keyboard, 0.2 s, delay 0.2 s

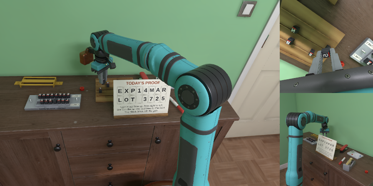R -135 638 842, 0 100 1, -56 1 -83, 21. Camera 745, 6 64 76, 100 -9 0

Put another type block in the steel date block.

> a48 r2 s19 q7 x21
